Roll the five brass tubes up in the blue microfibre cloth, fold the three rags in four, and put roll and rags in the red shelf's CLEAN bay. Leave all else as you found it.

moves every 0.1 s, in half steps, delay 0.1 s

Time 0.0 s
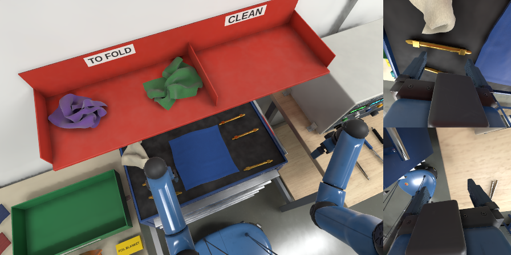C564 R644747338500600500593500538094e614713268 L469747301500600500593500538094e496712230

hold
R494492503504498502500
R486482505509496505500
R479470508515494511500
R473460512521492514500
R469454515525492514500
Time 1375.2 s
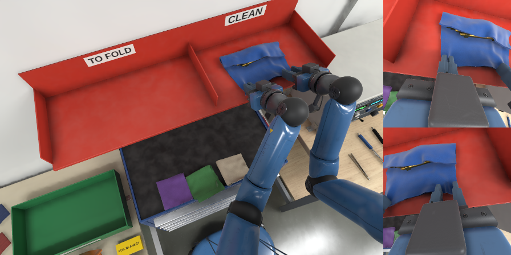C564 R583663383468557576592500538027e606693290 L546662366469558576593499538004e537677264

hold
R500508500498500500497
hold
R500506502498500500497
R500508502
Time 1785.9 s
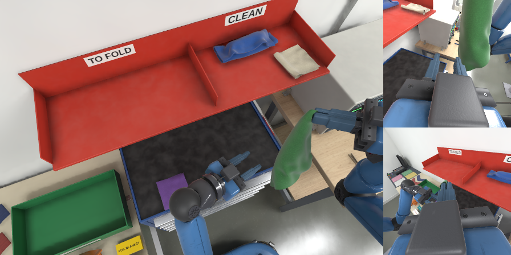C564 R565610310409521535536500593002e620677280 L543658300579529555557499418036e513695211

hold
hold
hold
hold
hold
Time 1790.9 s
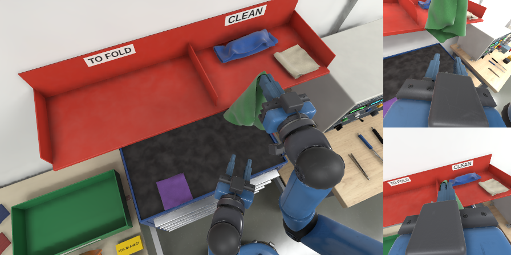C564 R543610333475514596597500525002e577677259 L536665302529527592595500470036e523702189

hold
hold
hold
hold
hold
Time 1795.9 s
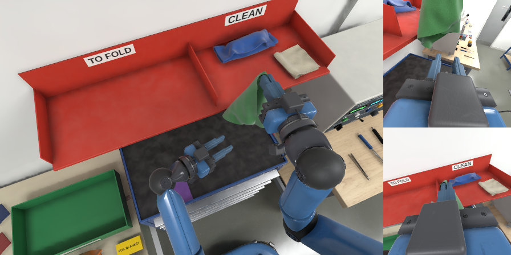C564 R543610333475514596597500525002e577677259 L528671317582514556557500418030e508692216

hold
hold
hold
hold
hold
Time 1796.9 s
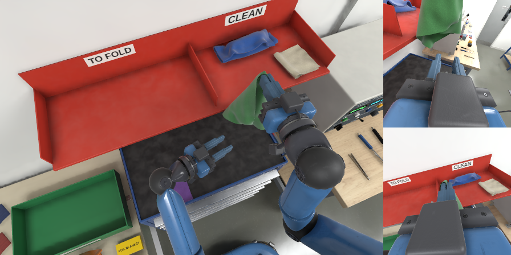C564 R543610333475514596597500525002e577677259 L528671317582514556557500418030e508692216

hold
hold
R500498498503496494500
R502498498507494485500 L498498498
R504498498510492477500 L498498496500498500500
R504498496511490471500 L498498496
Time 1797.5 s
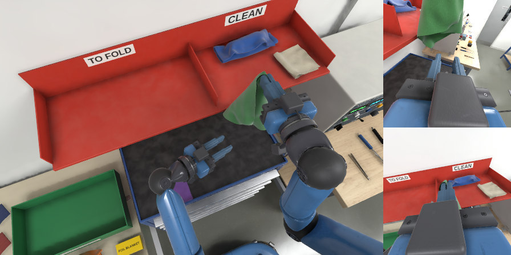C564 R543610333473513595596492528002e578678259 L527670317581514556557500418030e508692216

R504498496511488471500 L498498496498498502500
R504498496511488471500 L498498496
R504498496511488469500 L498498496500498500500
R504498498511488469500 L498498496500498500500
R502498498511488469500 L498498496
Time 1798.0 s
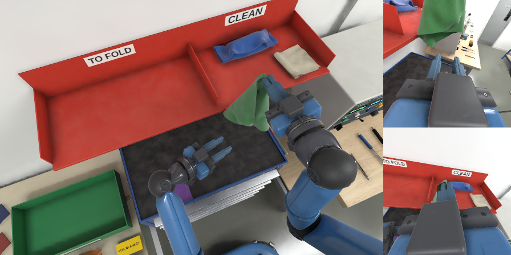C564 R544610332466512593585461536002e581679260 L527670316580515558559500419030e508692214

R502500496511488471500 L498498496500498502500
R504500496511488471500 L498498496
R506498495513488469500 L498498496498498500500
R504498496513488469500 L498498496498498500500
R504500496511488471500 L500498496500498502500
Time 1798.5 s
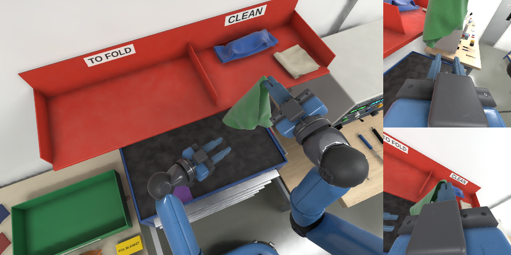C564 R545610331459512590565434538002e583680262 L526670315579517559560500420030e508693214

R504500496511488471500 L500498496
R502498496511488471500 L498498496500498500500
R504498498513488471500
R504498498518488472500 L500498498498498500500
R504498498520486474500 L500498496498498502500
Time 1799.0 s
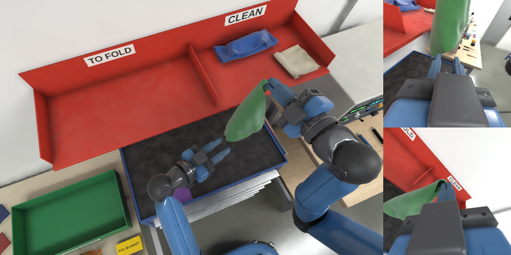C564 R546609330452513587539415534002e586679264 L525670315578517560561500421030e508693213

R504498498520486474500 L500498496
R504500498518488474500 L498498498500498500500
R504500500518488474500 L498498498500498500500
R502500498518488474500 L498498496500498502500
R502498498520488472500
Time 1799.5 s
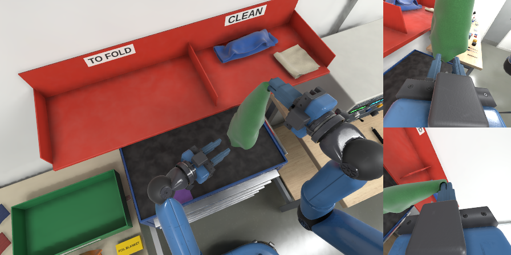C564 R547609330445511583512403521002e590681266 L525669314577518562563500422030e508693212

R504498498520486472500 L500498498498498500500
R504500498518486474500 L500498498498498500500
R504500500518488474500 L500498496
R504500498518488474500 L498498496500498502500
R504500498518486474500
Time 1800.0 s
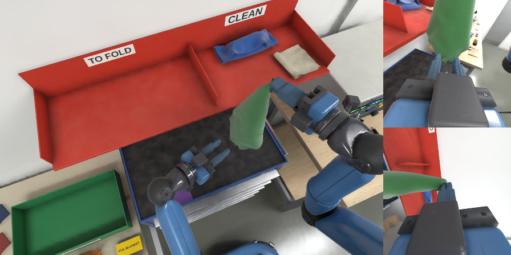C564 R548609330438512577485401503002e593680268 L524669313575520563564500423030e508694211

R504500498520486474500 L498498498498498500500
R504500498520488474500 L500498496498498500500
R504500498520488476500 L500498496
R504500498522486478500 L500498498500498502500
R502500498522486478500 L498498498
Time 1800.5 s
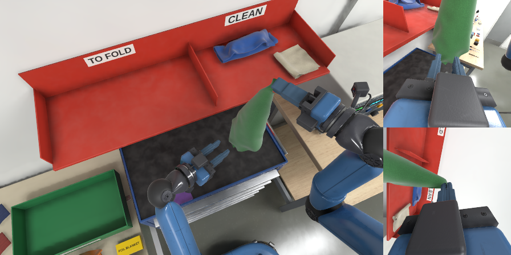C564 R549610329431513572463409481002e596680271 L524669313574521564565500424030e509694211

R504500498522486478500
R504498498524486478500 L498500496498500500500
R502500498524486480500 L500498496498498500500
R504500498524486480500 L500498496
R504500498524486480500 L500498496500498502500
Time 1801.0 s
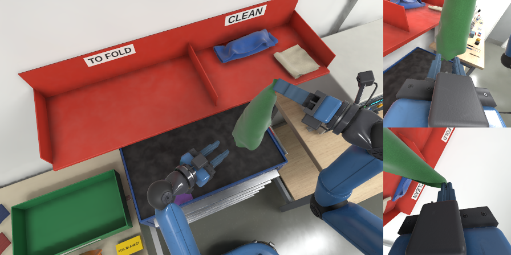C564 R549610329425513565449426456002e601680272 L524668312573522565566500425030e509694210

R504500498522486478500 L498498496
R504500498522486478500 L498498498498500502500
R504500498524486480500 L498498498
R504500498524486480500 L500498498500498500500
R504500498522486480500 L500500496500498500500
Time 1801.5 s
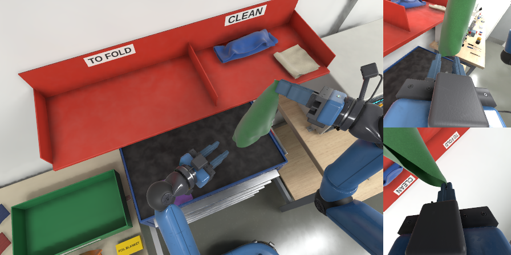C564 R550610328419515557444450434002e604679275 L523668311572523565567500426030e509694210

R504500498518488482500
R502502498513490487500 L498498498
R500500498507496493500
hold
hold
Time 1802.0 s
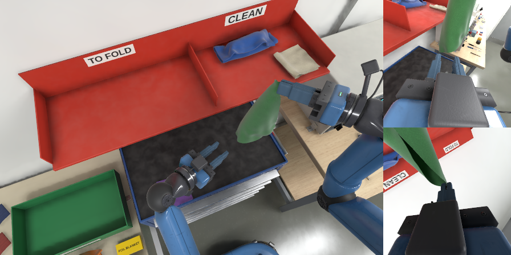C564 R551610328417517553445466424002e606677277 L523668311572524566568500426030e509695210

hold
hold
hold
hold
hold
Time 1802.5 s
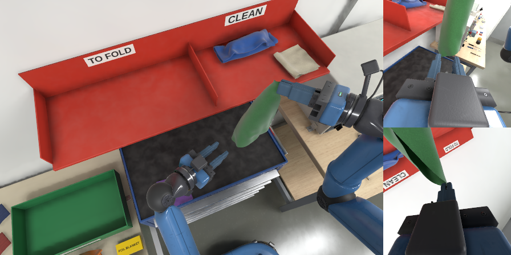C564 R551610328417517553444466424002e606677277 L523668311572524566568500426030e509695210

hold
hold
hold
hold
hold
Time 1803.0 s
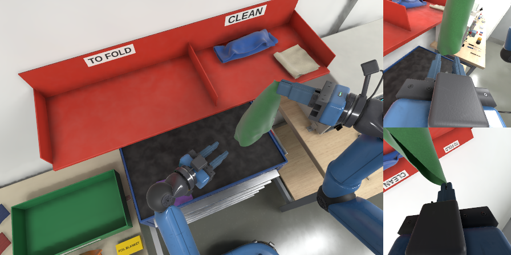C564 R551610328417517553444466424002e606677277 L523668311572524566568500426030e509695210

hold
hold
hold
hold
hold
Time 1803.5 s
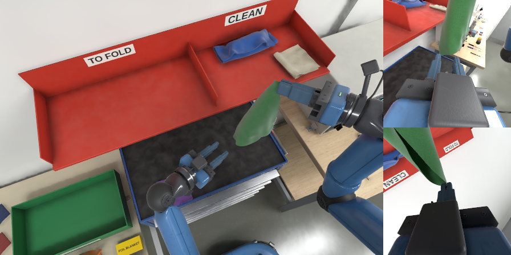C564 R551610328417517553444466424002e606677277 L523668311572524566568500426030e509695210

hold
hold
hold
hold
hold
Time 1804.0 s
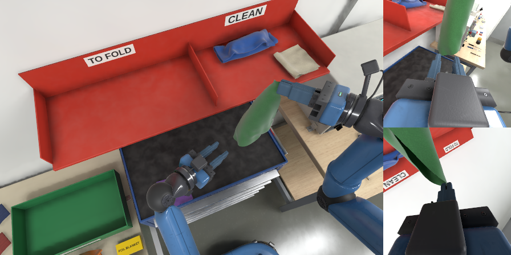C564 R551610328417517553444466424002e606677277 L523668311572524566568500426030e509695210

hold
hold
hold
hold
hold
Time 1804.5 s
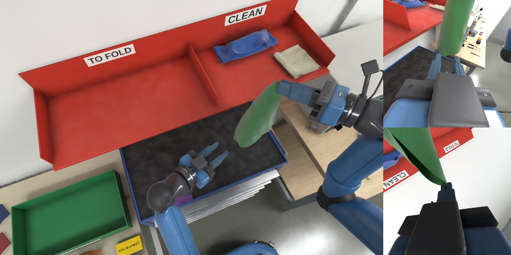C564 R551610328417517553444466424002e606677277 L523668311572524566568500426030e509695210

hold
hold
hold
hold
hold
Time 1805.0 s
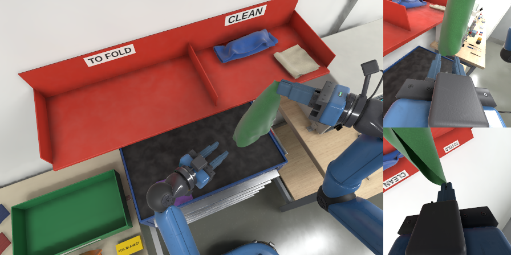C564 R551610328417517553444466424002e606677277 L523668311572524566568500426030e509695210

hold
hold
hold
hold
hold
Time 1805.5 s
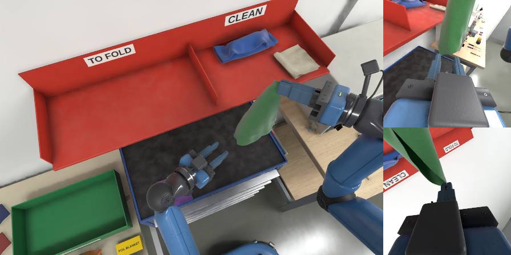C564 R551610328417517553444466424002e606677277 L523668311572524566568500426030e509695210

hold
R498500502500506500500 L504498496498494500500
R496500502502514500500 L507498491498490502500
R494498503502522500500 L511498487500488502500
R492498505502528502500 L513496485500484500500
R492498505502530502500 L513494485498482500500
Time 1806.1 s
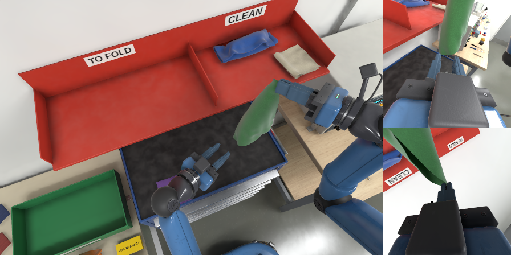C564 R550610329423517561437466430002e602678275 L524668310567525570572500431030e511696206

R494500505502530502500 L511496485498482500500
R493500507502530502500 L513496485500482500500
R493498507502530502500 L513496487500482502500
R495498507500528504500 L515498489498484502500
R496500504499528506500 L515498489498486500500
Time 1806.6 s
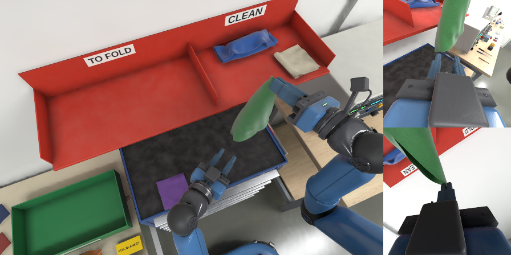C564 R548610331443514581421466449002e591680268 L528667306554526580583500445030e516700198

R496500504499528508500 L517498490498486500500
R496500504499528510500 L517496492500486500500
R497500506499528510500 L517496492500486500500
R496498504499528510500 L517496490500486500500
R496500504499528510500 L517496490498486500500
